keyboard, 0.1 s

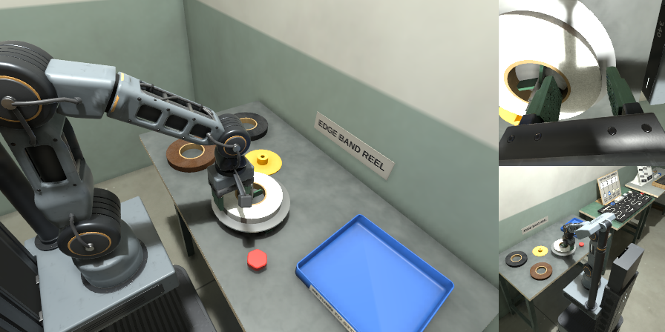R -34 523 465, -1 100 0, -86 -1 -51, 59. Base. Camera 1421, 1 67 74, 100 -2 0

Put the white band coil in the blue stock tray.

> f6
